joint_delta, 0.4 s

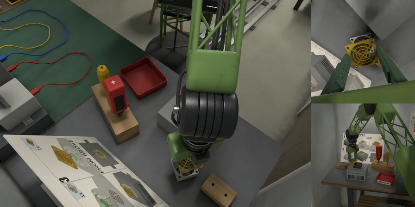R joints -10 46 85 0 50 -22, 953 165 881, 0 0 -100, -54 84 0, 59. Torso joints 560. Camera 1173 131 1472, -52 -13 -85, -26 96 1

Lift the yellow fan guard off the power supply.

R500505503501493500491
